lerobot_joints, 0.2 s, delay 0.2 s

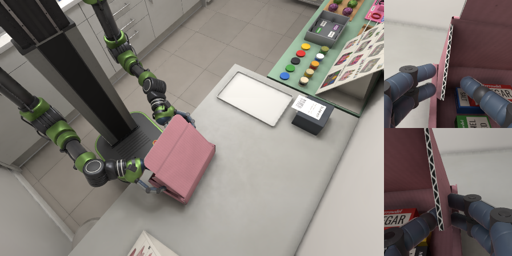R joints -5 7 90 73 -59 27, 682 -43 96, 90 33 -28, 34 -94 -3, 0, tips 0 -6 144, 12 6 146, -12 8 145. L joints -7 -13 115 48 -30 54, 599 159 124, 95 19 -25, 21 -98 5, 26, tips 0 22 145, 12 -21 147, -12 -20 146. Torso joints 628. Base. Camera 943 -57 844, -41 28 -87, 68 73 -9
{"right_j1.pos": -5.0, "right_j2.pos": 6.6, "right_j3.pos": 90.4, "right_j4.pos": 72.6, "right_j5.pos": -58.7, "right_j6.pos": 27.1, "right_grip.pos": 0, "right_thumb_x.pos": 0.0, "right_thumb_y.pos": -6.5, "right_thumb_z.pos": 143.9, "right_index_x.pos": 11.5, "right_index_y.pos": 6.4, "right_index_z.pos": 145.5, "right_middle_x.pos": -11.5, "right_middle_y.pos": 7.9, "right_middle_z.pos": 145.1, "left_j1.pos": -6.9, "left_j2.pos": -13.4, "left_j3.pos": 114.8, "left_j4.pos": 48.0, "left_j5.pos": -30.4, "left_j6.pos": 53.9, "left_grip.pos": 20, "left_thumb_x.pos": 0.0, "left_thumb_y.pos": 22.2, "left_thumb_z.pos": 145.4, "left_index_x.pos": 11.5, "left_index_y.pos": -21.3, "left_index_z.pos": 146.7, "left_middle_x.pos": -11.5, "left_middle_y.pos": -20.0, "left_middle_z.pos": 146.2, "t1.pos": 627.9, "forward.pos": 0.0, "left.pos": 0.0, "turn_left.pos": 0.0}

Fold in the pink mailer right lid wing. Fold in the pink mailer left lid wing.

{"right_j1.pos": -5.0, "right_j2.pos": 6.7, "right_j3.pos": 90.2, "right_j4.pos": 72.4, "right_j5.pos": -59.1, "right_j6.pos": 27.1, "right_grip.pos": 0, "right_thumb_x.pos": 0.0, "right_thumb_y.pos": 18.0, "right_thumb_z.pos": 128.8, "right_index_x.pos": 11.5, "right_index_y.pos": -17.9, "right_index_z.pos": 131.3, "right_middle_x.pos": -11.5, "right_middle_y.pos": -14.2, "right_middle_z.pos": 133.1, "left_j1.pos": 4.0, "left_j2.pos": -14.5, "left_j3.pos": 124.0, "left_j4.pos": 55.5, "left_j5.pos": -58.8, "left_j6.pos": 52.4, "left_grip.pos": 24, "left_thumb_x.pos": 0.0, "left_thumb_y.pos": 24.2, "left_thumb_z.pos": 145.4, "left_index_x.pos": 11.5, "left_index_y.pos": -24.3, "left_index_z.pos": 146.6, "left_middle_x.pos": -11.5, "left_middle_y.pos": -22.9, "left_middle_z.pos": 146.2, "t1.pos": 627.8, "forward.pos": 0.1, "left.pos": 0.2, "turn_left.pos": 0.0}
